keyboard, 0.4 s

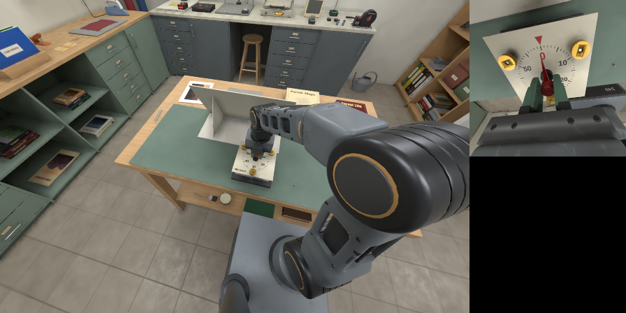R 89 505 360, 1 100 0, 97 -1 -25, 21. Camera 630, 0 83 56, 100 0 0

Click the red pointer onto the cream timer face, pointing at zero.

> a1 f2 w1 x8
